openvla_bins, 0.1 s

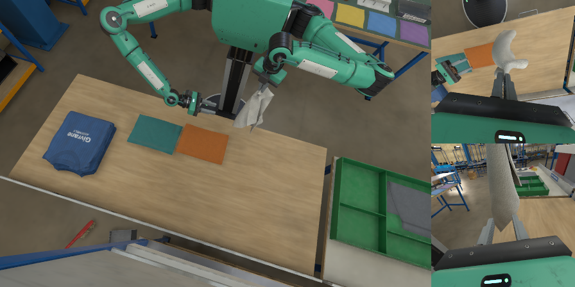R -12 -174 1100, 94 22 26, -9 90 -43, 38. L 186 -222 883, -8 37 92, 78 60 -18, 4. Base. Camera 2123, 8 -37 -93

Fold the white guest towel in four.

131 128 126 131 132 123 88 128 128 128 127 132 138 0 128 128 128
